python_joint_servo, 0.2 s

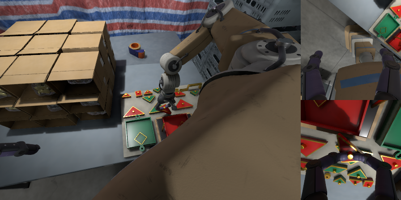R joints 81 61 -125 121 -53 -26 79, 237 -367 101, 2 0 -100, 45 89 1, 7, tips 0 -14 130, 0 10 130. L joints 134 18 -84 120 -84 45 -73, 254 128 481, 0 0 -100, 0 -100 0, 126, tips 0 75 146, 0 -74 147. Torso joints 600. Base. Head -48 56. Camera 63 -55 708, 37 -42 -83, -74 -67 0
right.servo_j([1.413, 1.071, -2.180, 2.110, -0.918, -0.446, 1.378])
right.gripper.move(0.007)
right.move_thumb(0.000, -0.014, 0.130)
right.move_index(0.000, 0.010, 0.130)
left.servo_j([2.331, 0.313, -1.459, 2.099, -1.459, 0.788, -1.266])
left.gripper.move(0.126)
left.move_thumb(0.000, 0.075, 0.146)
left.move_index(0.000, -0.074, 0.147)
torso.move(0.600)
base.move(0.000, 0.000, 0.000)
head.move(-0.839, 0.977)

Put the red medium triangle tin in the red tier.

right.servo_j([1.296, 1.284, -2.163, 2.230, -0.863, -0.561, 1.364])
right.gripper.move(0.000)
right.move_thumb(0.000, -0.008, 0.127)
right.move_index(0.000, 0.001, 0.125)
left.servo_j([2.329, 0.313, -1.460, 2.102, -1.457, 0.784, -1.263])
torso.move(0.601)
